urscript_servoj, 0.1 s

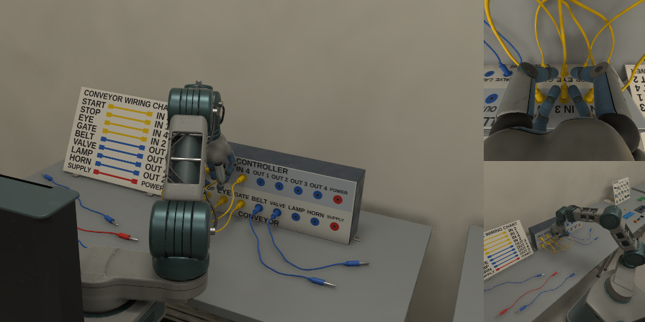R joints 72 -94 40 71 12 53 -31, 632 -2 938, 29 -2 -96, 71 67 21, 33, tips 0 -28 157, 29 0 158, 0 24 159, -24 0 159. Torso joints 565. Base. Camera -749 -604 1625, 86 33 -38, 37 -93 5
servoj([1.2626, -1.6412, 0.6906, 1.2447, 0.2089, 0.9253, -0.5428])
rq_move(203)
set_thumb([0.000, -0.028, 0.157])
set_index([0.029, 0.000, 0.158])
set_middle([0.000, 0.024, 0.159])
set_ring([-0.024, 0.000, 0.159])
set_torso([0.565])
set_base([0.000, 0.000, 0.0000])

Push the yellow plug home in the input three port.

rq_move(197)
set_middle([0.000, 0.029, 0.159])
set_ring([-0.029, 0.000, 0.159])
set_base([0.000, 0.000, -0.0001])
